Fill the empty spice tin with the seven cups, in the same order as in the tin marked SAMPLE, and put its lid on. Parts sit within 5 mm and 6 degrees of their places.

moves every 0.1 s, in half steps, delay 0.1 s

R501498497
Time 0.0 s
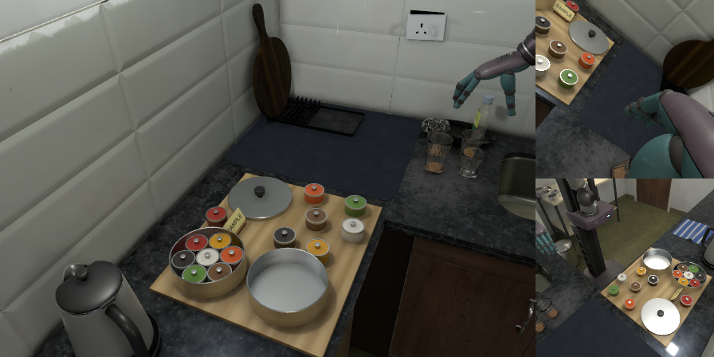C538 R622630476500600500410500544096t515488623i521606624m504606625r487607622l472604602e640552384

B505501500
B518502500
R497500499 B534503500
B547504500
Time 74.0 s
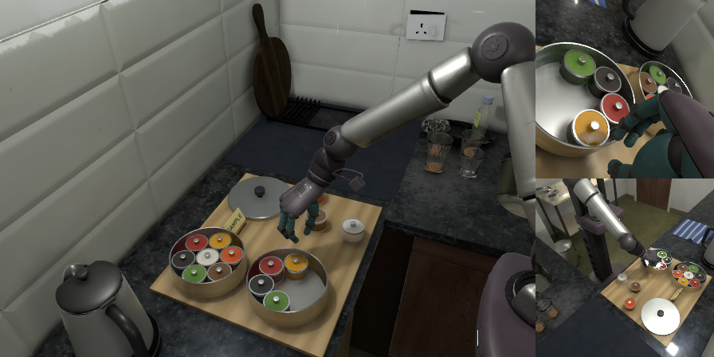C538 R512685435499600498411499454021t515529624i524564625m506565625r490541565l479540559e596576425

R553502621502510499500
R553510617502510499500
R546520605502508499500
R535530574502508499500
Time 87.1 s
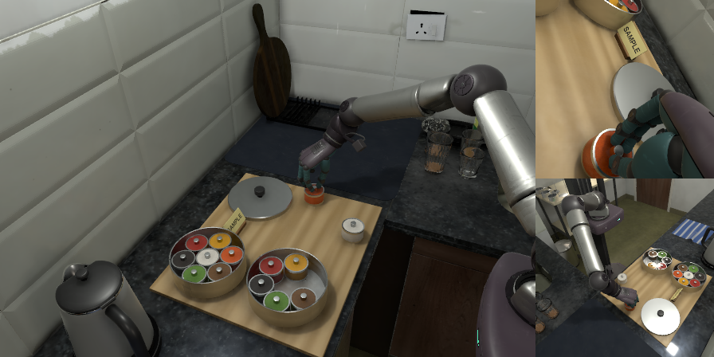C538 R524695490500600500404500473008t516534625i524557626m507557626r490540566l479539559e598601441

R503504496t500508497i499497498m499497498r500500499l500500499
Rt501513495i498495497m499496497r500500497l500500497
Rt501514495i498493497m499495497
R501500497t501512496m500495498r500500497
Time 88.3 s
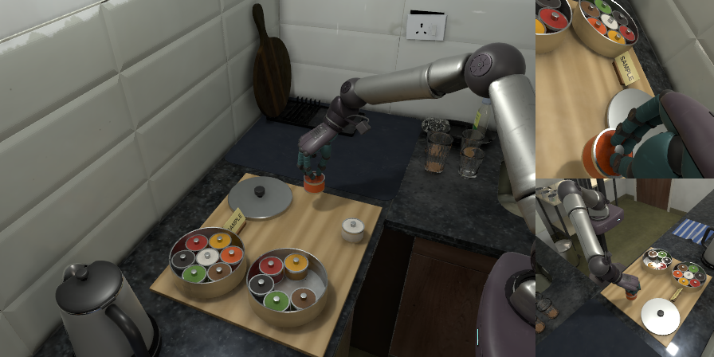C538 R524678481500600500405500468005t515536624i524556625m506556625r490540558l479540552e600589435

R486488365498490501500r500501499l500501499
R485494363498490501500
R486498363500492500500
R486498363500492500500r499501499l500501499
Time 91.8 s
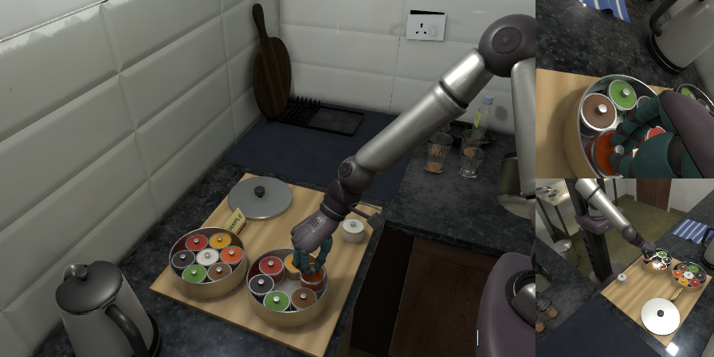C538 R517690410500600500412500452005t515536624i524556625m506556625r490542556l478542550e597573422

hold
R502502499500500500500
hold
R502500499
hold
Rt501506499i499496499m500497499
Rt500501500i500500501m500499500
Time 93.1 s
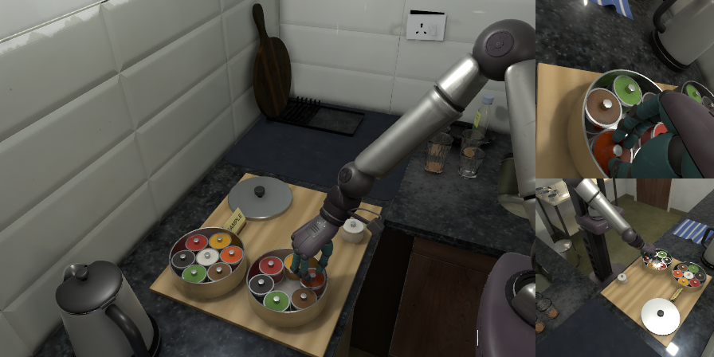C538 R517693410500600500412500452020t515529624i524564625m507564625r490541558l478541552e597574423

R547454563500510500500m500499500r500500503l501499504
R564472588500512500500t500501500i500499500r500500502l501499504
R575488600500512500500r500500502
R579498607500512500500r500500502l500500502e556506507
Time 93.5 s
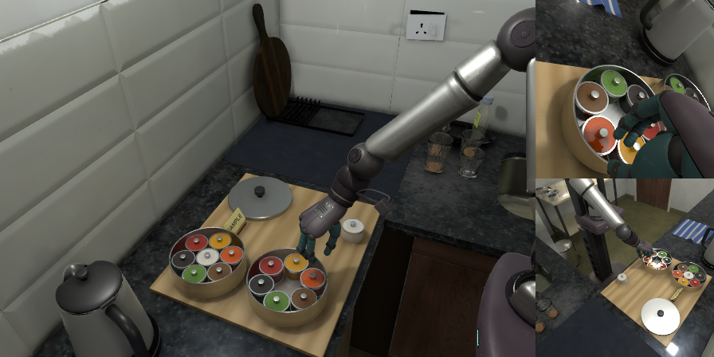C538 R523685418500600500410500457021t515529624i524565625m506565625r490540562l479539558e605569420

R579502607500512500500r500500502
R579502607500512500500r500500502
R577506604500512500500
R575514599500512500500
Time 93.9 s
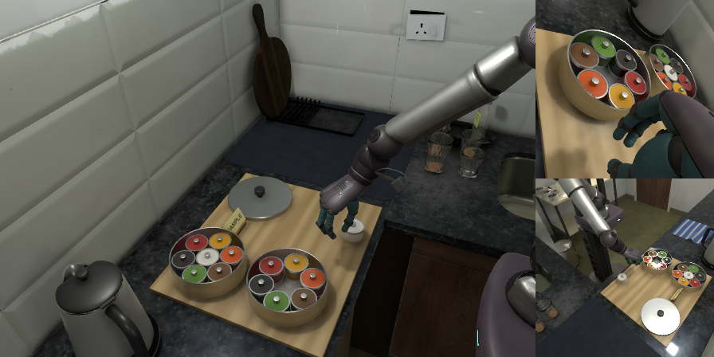C538 R535685436500600500407500463020t515529624i524564626m506564625r490540565l479539559e614570421

R560526579500510500500
R540536551500508500500
R519534524
R506522508
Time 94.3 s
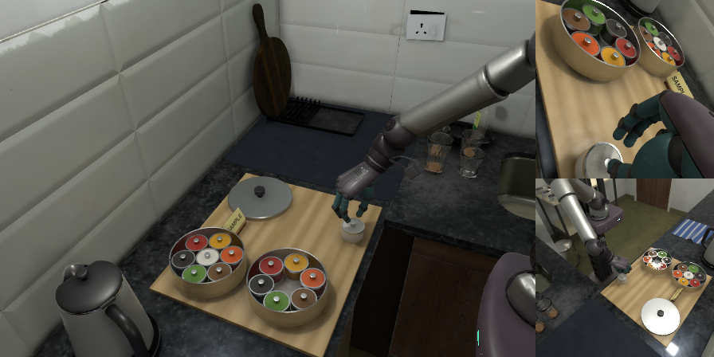C538 R545688450500600500405499469020t515529624i524564626m506564625r490540566l479539560e620575425

hold
R501502497
hold
hold
hold
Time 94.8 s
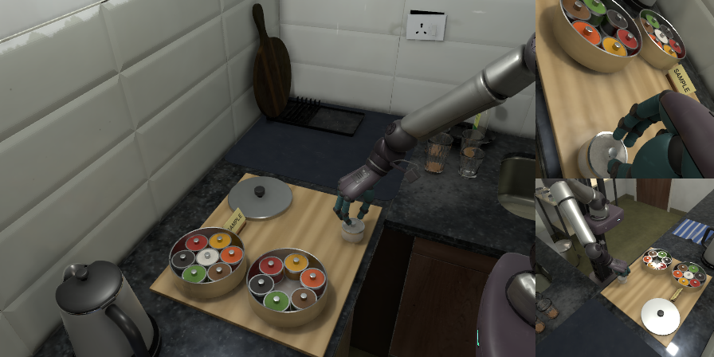C538 R546692452500600500405500470020t515529624i524564626m506564625r490540566l479539560e621577427

hold
R501498497
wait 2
R501508497
R501516497
R501524497
R501522497
hold
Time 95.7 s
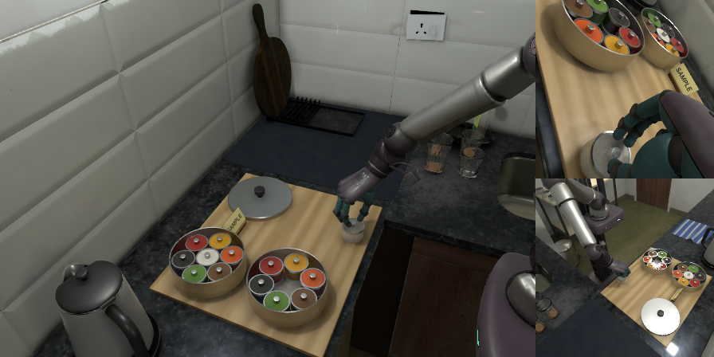C538 R546694452500600500405500470020t515529624i524564626m506564625r490540566l479539560e620578428

R501506497
hold
hold
Rt500505500i500494500m500495500
hold
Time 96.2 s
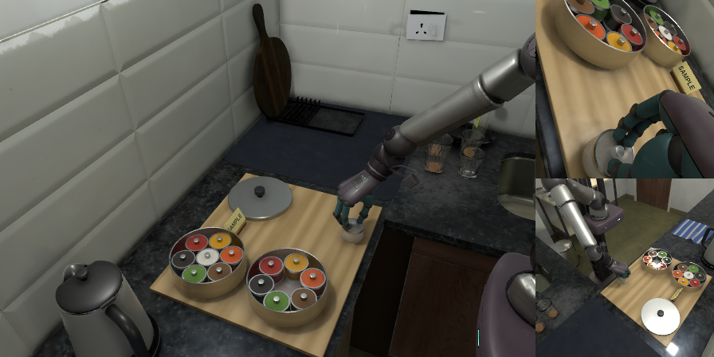C538 R546695452500600500405500470020t515529624i524564626m506564625r490540566l479539560e620579429

R501504497500500500500i500494500m500495500
R501504497t500506500i500494500m500495500
Ri500494500m500495500
Rt500503500i500494500m500495500
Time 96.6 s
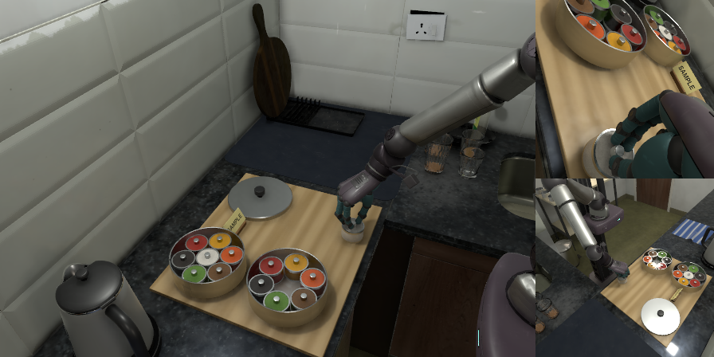C538 R546695452500600500405500470008t515534625i524557626m507558625r490540566l479539560e620579429

Rt500503499i499497499m500499499
Rt500508497i499497498m500498498r500500499l500500499
Rt501513496i498495498m499496498r500500497l501500497
Rt501514496i499494498m499495498
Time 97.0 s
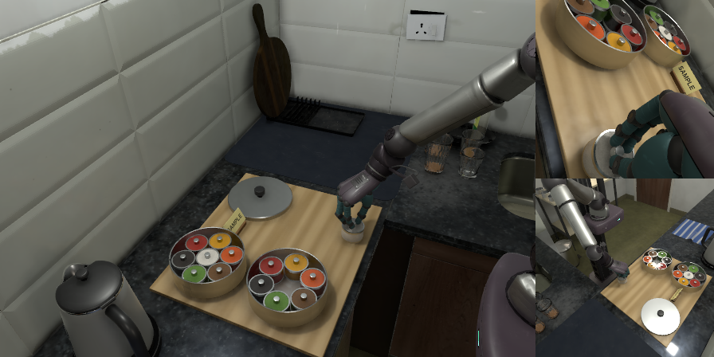C538 R546695452500600500405500470006t515535625i524556626m507556625r490540565l479539559e620579429

R501492497r500500497
R502474499500498500500i499493497r500500497l501500497
R497442495500496500500i498493497
R492408489500494500500r500500497
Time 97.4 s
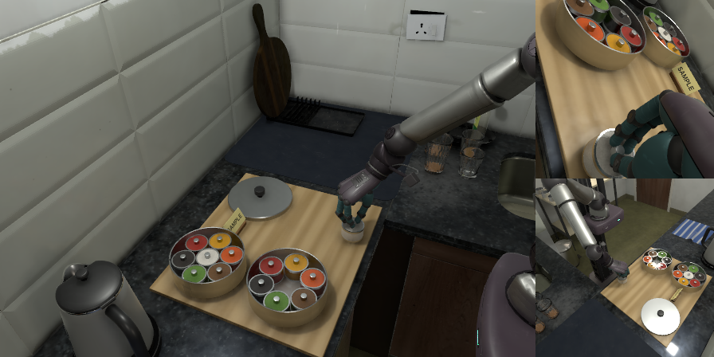C538 R546694452500600500405500469004t515536624i525555626m506556625r490540561l479539555e620579428

R473398469500492500500r500501497l500500498
R445410443500490500500
R421440419500488500500
R406466407500490500500r500501498l500501499
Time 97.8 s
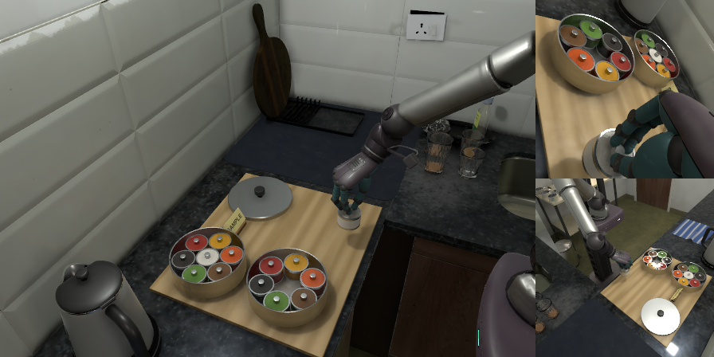C538 R541678446500600500406500465004t515536624i524555626m506556625r490540558l479539553e619570420

R403486402500490500500
R400494401500490500500
R401498398500490500500r499501499l500501499
R399498399500490500500
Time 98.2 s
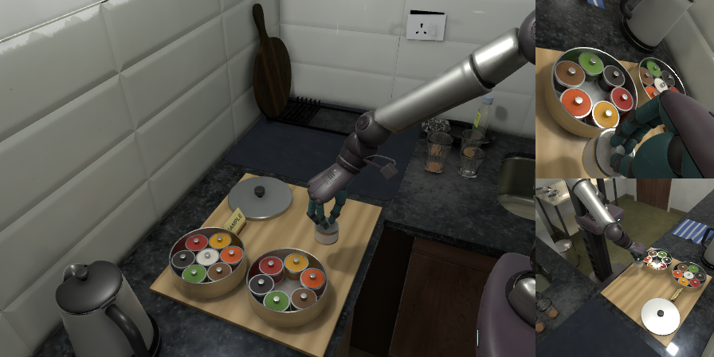C538 R527676432500600500408500460004t515536624i524555626m506556625r491541557l479540552e610566417

R402498400500490500500
R404500404501490502500t502511496m500495497r500502499l500501499e420502486
R420508418501492502500
R441518440501494502500
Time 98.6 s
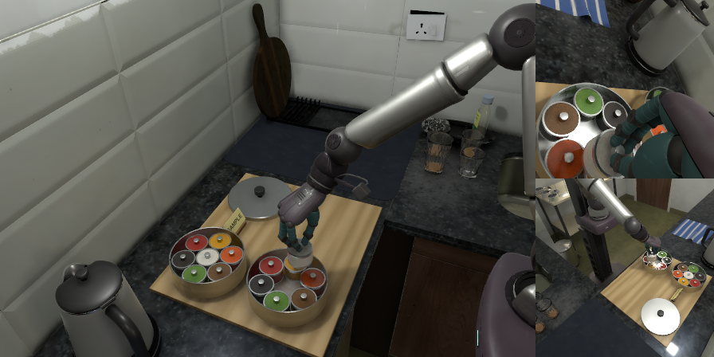C538 R508676414501600500411500454004t515536624i524555626m506556625r490543556l478541551e597566415

R467522463
hold
hold
hold
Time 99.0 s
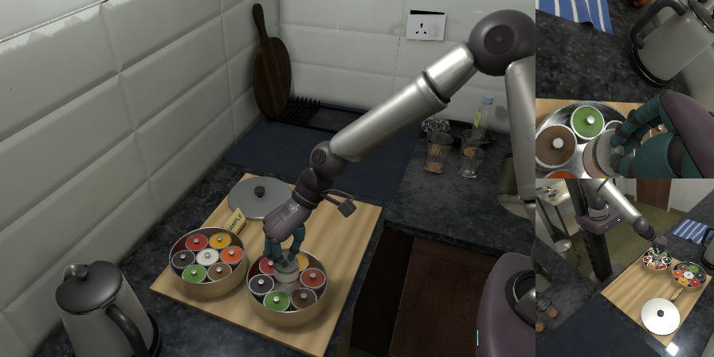C538 R502679408500600500412500452004t515536624i524555626m506556625r490543555l478542551e589568414

hold
hold
hold
R501500502
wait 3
R504502498
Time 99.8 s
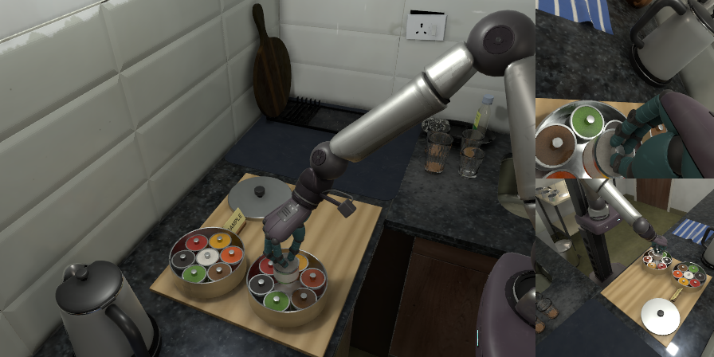C538 R502679408500600500412500452005t515536624i524555626m506556625r490543555l478542551e589568415

R505508497
R505526497
R504544498
R502560499
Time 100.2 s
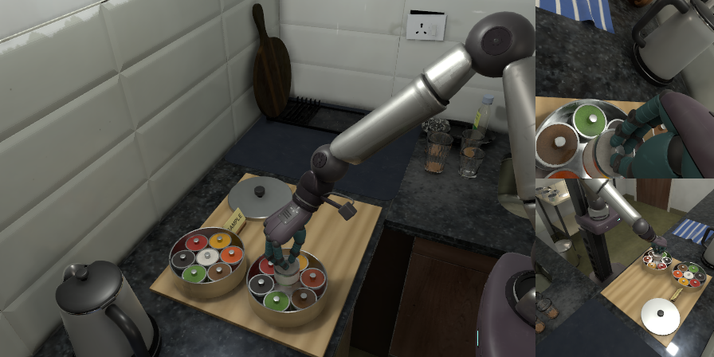C538 R502682408500600500412500452005t515536624i524555626m506556625r490543555l478542551e589569415

R502566499
R502558499
R502544499
R502526499
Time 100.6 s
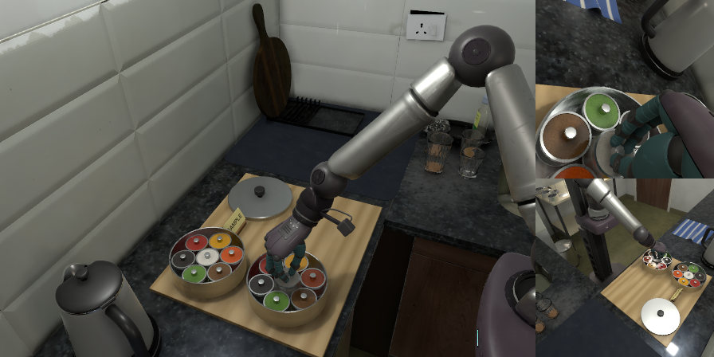C538 R502692408500600500412500452005t515536624i524555626m506556625r490543555l478542551e586576421

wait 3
Rt501506498i499497499m500498499
R502498499t500499500i500499500m500499500
R502496499t500498500i500502500m500502500
R502492499t500496500i500505500m500504500
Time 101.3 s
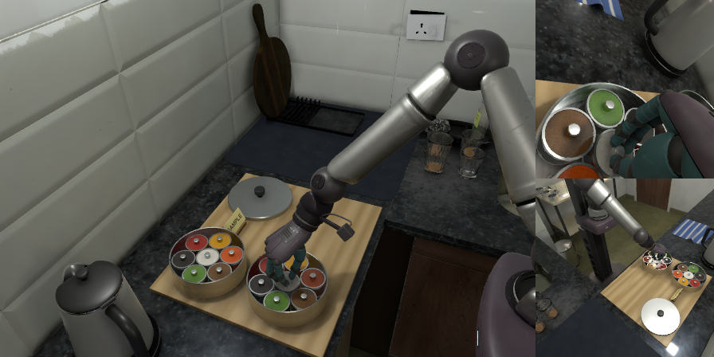C538 R502694408500600500412500452006t515535624i524555626m506556625r490543555l478542551e585578423

R502476499500502500500t500490500i501513500m500511500r500499502l500499501
R500458504500508500500t500482500i499518499m500520500r500496504l501497503
R496446531500514500500t500486500i500517500m500516500r500499505l500499504
R490448562500520500500t500492500i499510500r500499503l500499503
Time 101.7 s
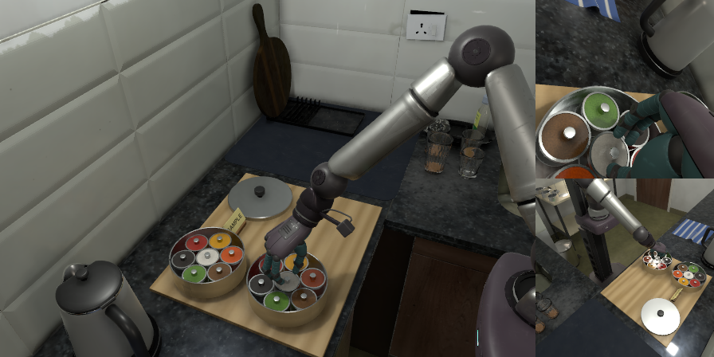C538 R502690408500600500411500454034t515521625i524570625m506571625r490541558l478540553e586576421

R484464599500524500500r500500506l501500506
R479480619500526500500
R477494632500526500500r500499505
R476498635500528500500r500500502
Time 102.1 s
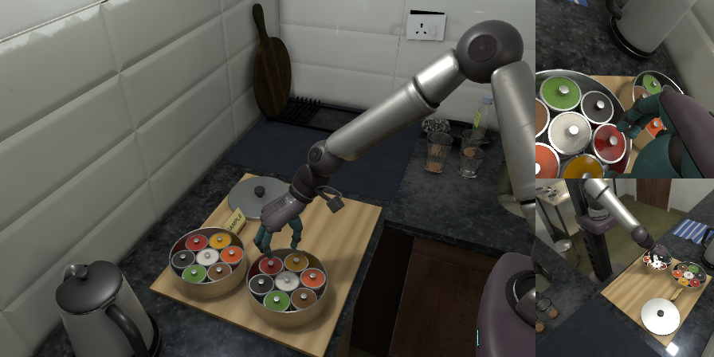C538 R499685424500600500406500467045t514517624i524577625m506577625r490540565l479539559e587573419

R476502635500528500500
R476500635500528500500
R476500635501526502500
R476500635503526501500
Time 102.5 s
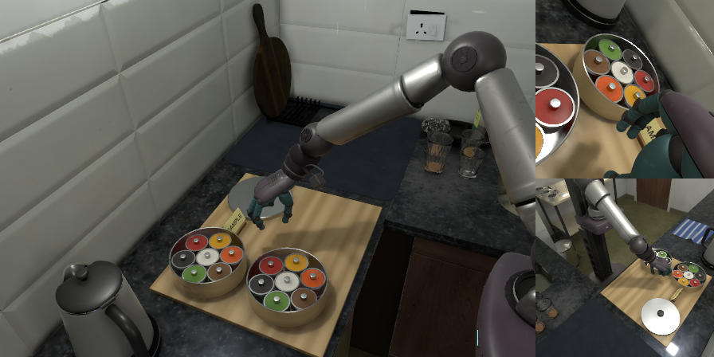C538 R494685447500600499402500482045t514517624i523577625m506577625r490540566l479540559e584579423

R476500635503526501500
R478500634502528499500
R476500635500528500500
R477502632501528502500
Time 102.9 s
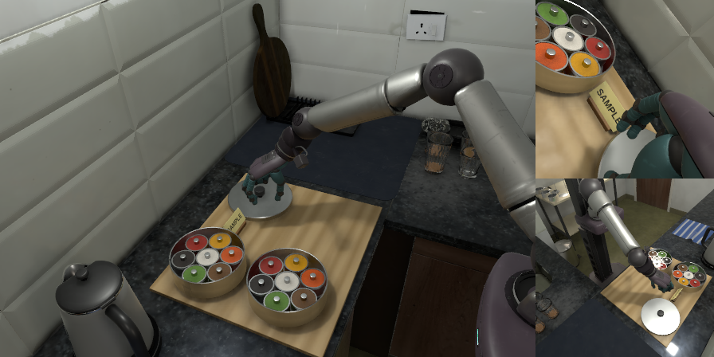C538 R490685469501600500400501498045t514517624i523577625m506577625r490540566l479540559e579587427

R479512627501526502500
R480524612503524501500
R486536577502520499500
R493542542502516499500
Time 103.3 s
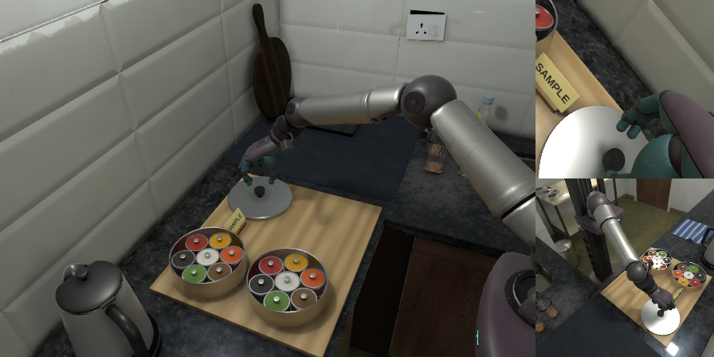C538 R486688490500600499401500513045t514517624i523577625m506577625r490540566l479540559e572601431

R498530513
hold
R501504497501502502500
hold
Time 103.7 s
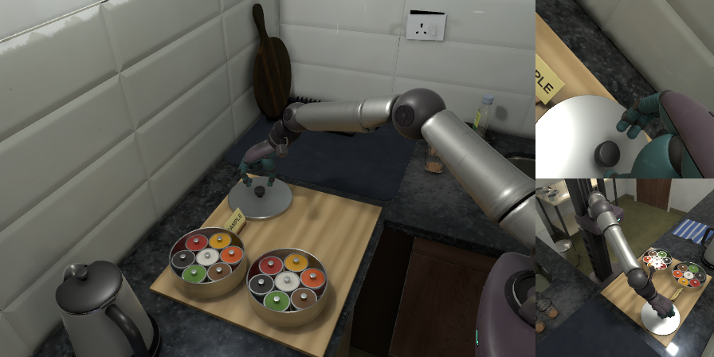C538 R485693494501600500402501518045t514517624i523577625m506577625r490540566l479540559e569608432

hold
hold
R502510499
R502524499
R503534496
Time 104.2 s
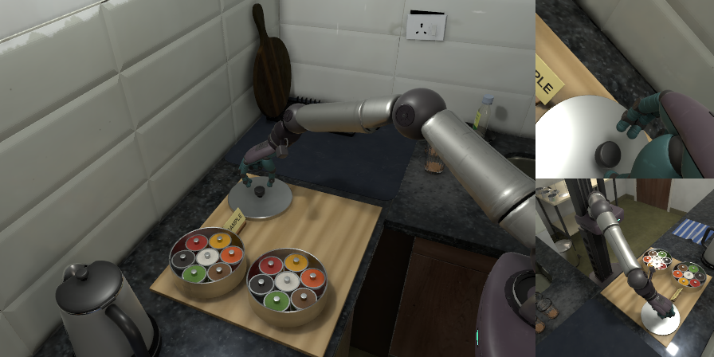C538 R485694494500600500402500518045t514517624i523577625m506577625r490540566l479540559e569608433

R503532496
R503522496
hold
hold
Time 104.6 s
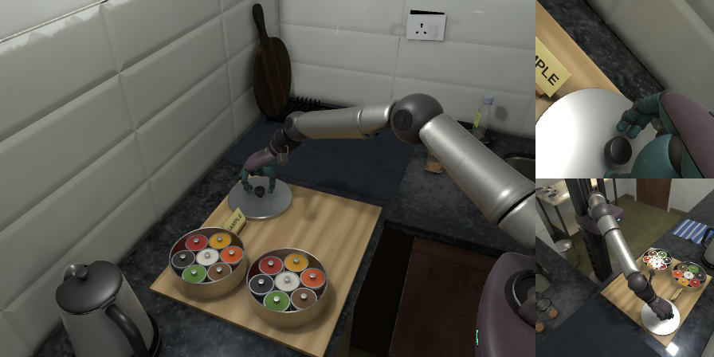C538 R485699493500600500402500518045t514517624i523577625m506577625r490540566l479540559e569611433

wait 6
R501498497t501505500i500495500m500496501
hold
Rt500505500i500495500m500495500
Rt500505500i500495500m500494500
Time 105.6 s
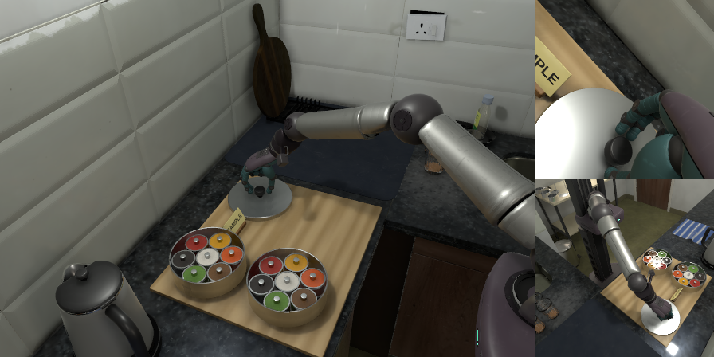C538 R485699493500600500402500518037t515521625i523572625m506573626r490540566l479540559e569611433

Rt500504500i500495500m500494500
Rt500505500i500495500m500495500
Rt500505500i500495500m500494500
Rt500502500i500499500m500494500
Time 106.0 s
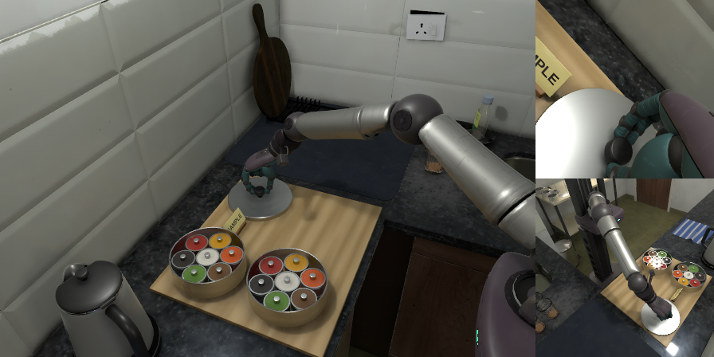C538 R485699493500600500402500518027t515525625i524567626m506567626r490540566l479540559e569611433

Rt500504499i500498499m500498499
Rt501513496i499494498m500496497r500500498l500500499
Rt501517495i499492498m500494497r500500497l500500497
Rm500493497
R501486497500498500500i499492498r500500497
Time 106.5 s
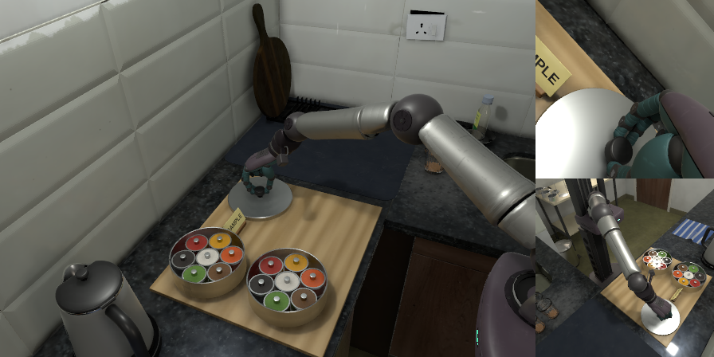C538 R485699493500600500402500518024t515527624i524566625m506566625r490540564l479540558e569611433

R501466497500494500500t501515496m500492497r500500497l501501498
R502432499500490500500t501516496i499491498l501501498
R502398499500484500500r500500497l500501498
R503380489500480500500t502518495m500491497l500500498
